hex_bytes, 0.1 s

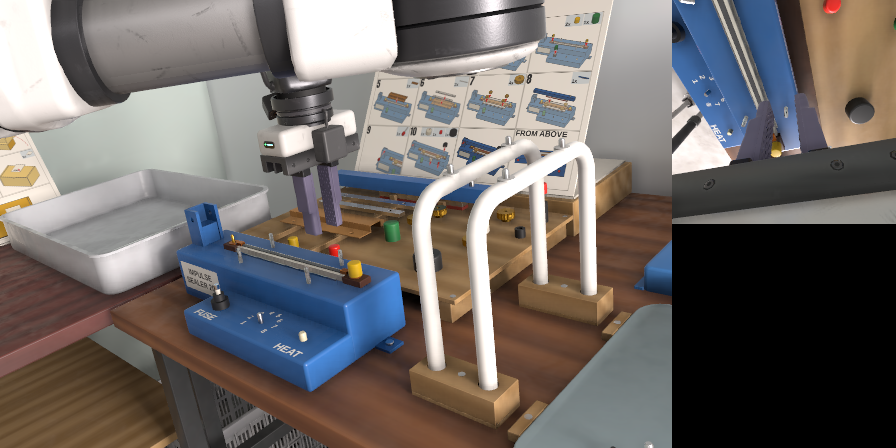R -53 240 699, 0 100 0, 73 0 68, 23. Base. Camera 328, -5 33 94, 99 15 0

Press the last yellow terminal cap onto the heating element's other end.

911871800800800800AAA800800800
